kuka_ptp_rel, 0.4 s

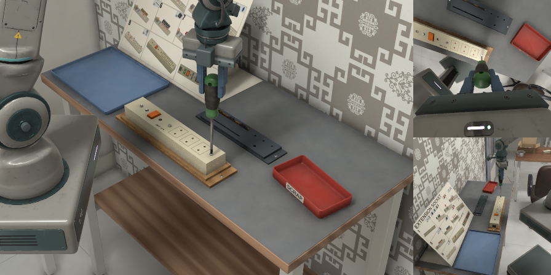R joints -36 12 -15 119 4 50 -48, 427 155 224, -1 0 -100, 92 -39 -1, 31. Torso joints 581. Base. Camera 434 -976 951, -1 80 -60, 100 1 -1

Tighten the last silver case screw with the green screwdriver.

PTP_REL {A1 -4.88, A2 0.28, A3 -5.73, A4 0.12, A5 1.84, A6 0.17, A7 47.57}
GRIP(21.7)
